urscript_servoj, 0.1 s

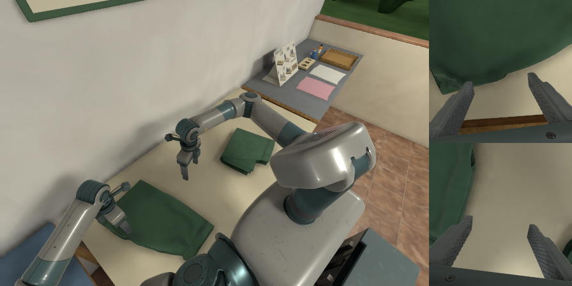R joints 82 18 -84 114 -96 96 67, 490 -2 189, 0 0 -100, 47 -88 0, 89. L joints 51 62 -54 124 76 -101 -20, 477 349 138, -1 0 -100, -97 -26 1, 87. Torso joints 756. Base. Camera 58 263 955, 48 -45 -75, -64 -77 5
servoj([1.4304, 0.3125, -1.4656, 1.9871, -1.6686, 1.6804, 1.1745]) # right
rq_move(78) # right
servoj([0.8971, 1.0745, -0.9346, 2.1627, 1.3341, -1.7564, -0.3419]) # left
rq_move(82) # left
set_torso([0.756])
set_base([0.000, 0.000, 0.0000])

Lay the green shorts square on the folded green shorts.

servoj([1.4253, 0.2828, -1.4784, 1.9562, -1.6864, 1.6599, 0.9811]) # right
servoj([0.8908, 1.0711, -0.9382, 2.1714, 1.3289, -1.7539, -0.3316]) # left
rq_move(86) # left
